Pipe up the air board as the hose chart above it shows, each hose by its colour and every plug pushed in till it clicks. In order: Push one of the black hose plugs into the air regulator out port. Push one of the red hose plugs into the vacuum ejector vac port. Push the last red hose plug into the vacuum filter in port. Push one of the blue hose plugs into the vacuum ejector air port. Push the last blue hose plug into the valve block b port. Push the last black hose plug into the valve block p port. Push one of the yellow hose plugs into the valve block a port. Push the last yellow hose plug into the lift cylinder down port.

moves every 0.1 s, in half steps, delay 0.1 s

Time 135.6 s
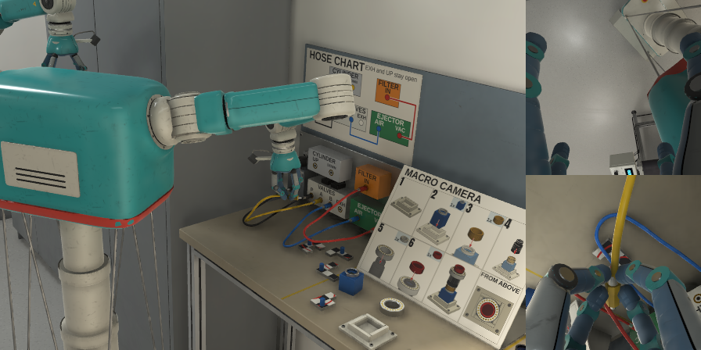C521 R524669645513599497581491558013t500488622i511500623m500515623r485500622e541586585 L370602667500600500595500469126t500573623i573500623m500427623r427500623e307567696

R524486552502448501500
R527486554500448500500
R531488556501446498500
R538492560500448500500
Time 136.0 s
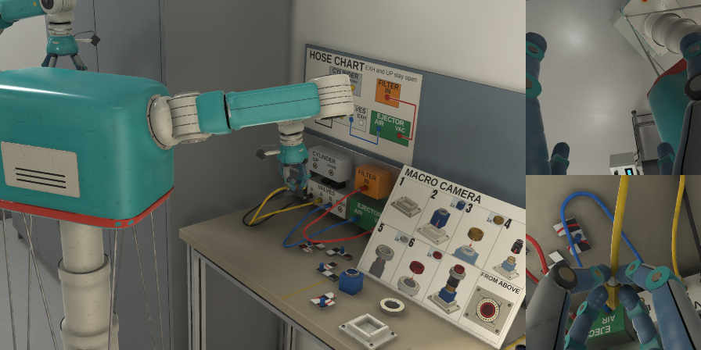C521 R530666657513599503552491585013t500488622i511500623m500515623r485500622e541587591 L370602667500600500595500469126t500573623i573500623m500427623r427500623e307567696

R546496562500450500500
R548500558500460500500
R545502550500470500500
R540502538500484500500
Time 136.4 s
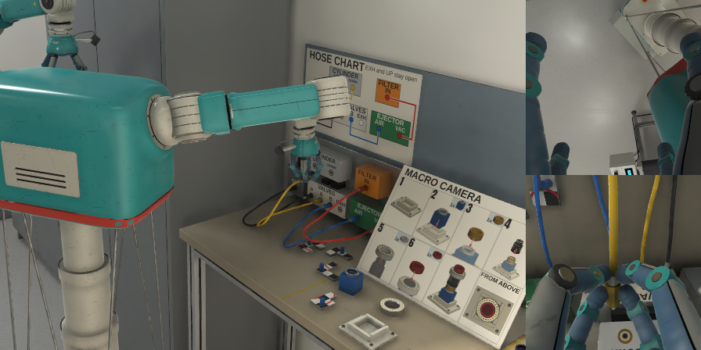C521 R540665670511599507519491598013t500488623i511500623m500515623r485500622e540590598 L370602667500600500595500469126t500573623i573500623m500427623r427500623e307567696

R533500527e495504522
R517498514
hold
hold
